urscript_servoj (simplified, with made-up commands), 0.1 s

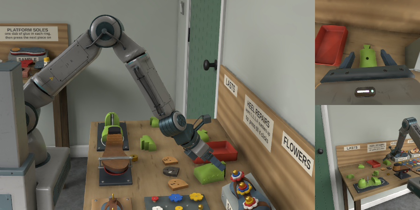R joints 81 41 -16 109 122 28 45, 90 -634 61, 25 -67 -70, -93 -36 1, 80. Torso joints 485. Base. Camera -1253 -422 709, 95 -1 -32, -1 -100 2
servoj([1.4111, 0.7241, -0.2724, 1.9069, 2.1306, 0.4910, 0.7864])
rq_move(70)
set_torso([0.485])
set_base([0.000, 0.000, 0.0000])

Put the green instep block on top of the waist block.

servoj([1.4044, 0.7913, -0.2801, 1.9035, 2.2281, 0.5328, 0.6970])
set_base([0.000, 0.000, 0.0001])
